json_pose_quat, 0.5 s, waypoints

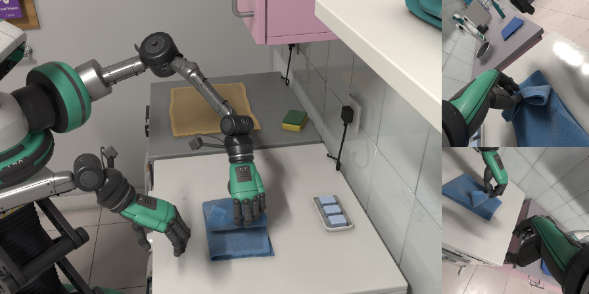R 605 37 146, 1 0 -100, 74 67 1, 44, tips 15 17 124, 21 76 125, 4 76 126, -13 77 122, -28 79 109. L 634 259 69, 0 0 -100, -71 70 0, 0, tips 16 -42 124, 23 -57 126, 3 -54 125, -13 -49 122, -27 -52 109. Camera 1142 -403 786, -55 65 -53, 78 62 -5
{"right": {"position": [0.605, 0.037, 0.146], "rotation": [0.004, 0.406, 0.914, 0.002], "gripper": 0.044, "thumb": [0.015, 0.017, 0.124], "index": [0.021, 0.076, 0.125], "middle": [0.004, 0.076, 0.126], "ring": [-0.013, 0.077, 0.122], "little": [-0.028, 0.079, 0.109]}, "left": {"position": [0.634, 0.259, 0.069], "rotation": [0.002, -0.386, 0.922, 0.001], "gripper": 0.000, "thumb": [0.016, -0.042, 0.124], "index": [0.023, -0.057, 0.126], "middle": [0.003, -0.054, 0.125], "ring": [-0.013, -0.049, 0.122], "little": [-0.027, -0.052, 0.109]}}

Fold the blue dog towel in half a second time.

{"right": {"thumb": [0.015, 0.016, 0.124], "index": [0.021, 0.076, 0.126], "little": [-0.027, 0.079, 0.109]}, "left": {"position": [0.645, 0.248, 0.043], "rotation": [0.006, -0.390, 0.921, -0.002], "thumb": [0.021, -0.081, 0.101], "index": [0.019, -0.033, 0.115], "middle": [0.005, -0.044, 0.119]}}
